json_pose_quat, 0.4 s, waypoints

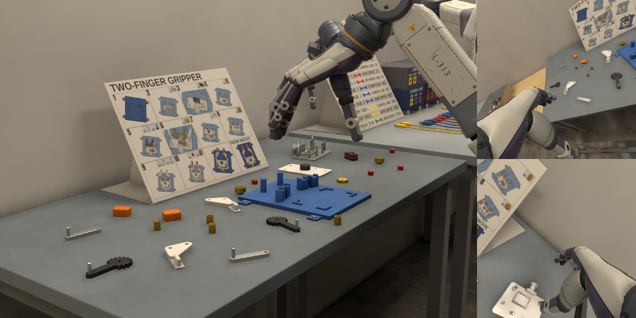R 600 -370 951, 0 0 -100, 98 -21 0, 82, tips 15 -2 124, 23 92 125, 6 97 125, -10 40 66, -21 39 60. L 355 482 1045, 0 0 -100, -100 0 0, 96, tips 15 12 123, 21 -106 124, 4 -106 125, -13 -107 122, -28 -104 102. Base. Camera 156 1401 1233, 33 -92 -24, -94 -33 -2
{"right": {"position": [0.600, -0.370, 0.951], "rotation": [0.001, -0.777, -0.630, 0.002], "gripper": 0.082, "thumb": [0.015, -0.002, 0.124], "index": [0.023, 0.092, 0.125], "middle": [0.006, 0.097, 0.125], "ring": [-0.010, 0.040, 0.066], "little": [-0.021, 0.039, 0.060]}, "left": {"position": [0.355, 0.482, 1.045], "rotation": [0.000, 0.707, -0.707, 0.000], "gripper": 0.096, "thumb": [0.015, 0.012, 0.123], "index": [0.021, -0.106, 0.124], "middle": [0.004, -0.106, 0.125], "ring": [-0.013, -0.107, 0.122], "little": [-0.028, -0.104, 0.102]}, "base": [0.000, 0.000, 0.000]}

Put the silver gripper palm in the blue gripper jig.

{"right": {"position": [0.601, -0.371, 0.904], "gripper": 0.052, "thumb": [0.015, 0.013, 0.124], "index": [0.024, 0.079, 0.125], "middle": [0.006, 0.081, 0.125], "ring": [-0.010, 0.040, 0.067]}}
